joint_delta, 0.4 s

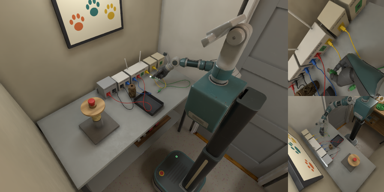R joints 32 57 -45 91 79 -46 96, 583 -209 90, 22 89 -40, 49 -45 -75, 1, tips 20 35 124, 16 56 126, 6 45 63, -11 42 56, -22 42 51. Torso joints 767. Base. Camera -91 598 961, 48 -49 -73, -70 -71 2

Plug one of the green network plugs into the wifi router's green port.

R526433526366613457501499t499518493i503482492m500500500r500500500l501500500 B500500500
